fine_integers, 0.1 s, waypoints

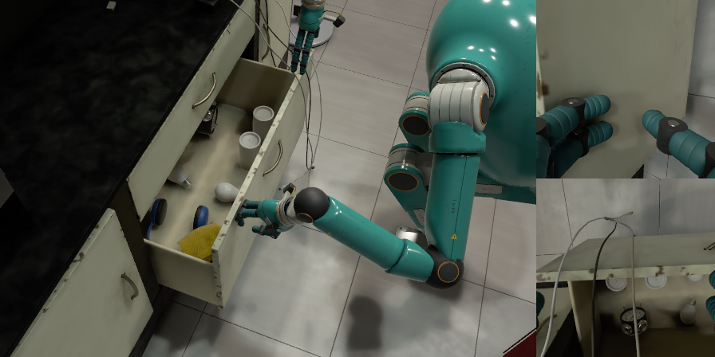R 506 14 446, 0 0 -100, 0 100 0, 126, tips 0 -75 146, 12 74 147, -12 74 147. L 485 475 293, 59 -8 -81, -81 4 -59, 24, tips 0 22 145, 12 -20 146, -12 -17 145. Camera 263 1062 1363, 17 -55 -81, -94 -35 4
50620,1381,44637,-3,31412,6,12610,0,-7487,14559,1151,7362,14675,-1152,7362,14675,48465,47513,29310,-18181,19405,-6758,2358,0,2198,14528,1152,-1993,14619,-1151,-1747,14537

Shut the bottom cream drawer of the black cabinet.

50636,1391,44624,-5,31418,7,12610,0,-7487,14560,1151,7360,14675,-1152,7360,14675,55398,47485,29286,-18290,19486,-6671,2655,0,2272,14494,1152,-2131,14652,-1152,-2416,14771
